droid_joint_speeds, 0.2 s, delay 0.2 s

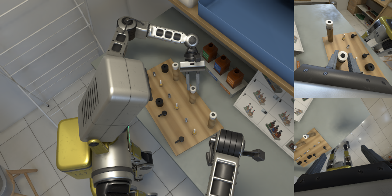R joints 128 38 -99 104 -58 97 -114, 379 -138 1209, 0 0 -100, 0 -100 0, 110. L joints 64 75 -80 92 136 -73 -96, 388 276 979, -11 -78 -62, -99 15 -1, 30. Torso joints 471. Base. Camera 242 -325 2049, -6 48 -88, 98 -12 -13

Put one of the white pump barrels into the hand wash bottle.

[0.00, 0.00, 0.00, 0.00, 0.00, 0.00, 0.00, 0.00, 0.04, 0.02, 0.03, 0.03, 0.00, -0.03, 0.06, 0.88, 0.000, 0.000, 0.000, 0.00]
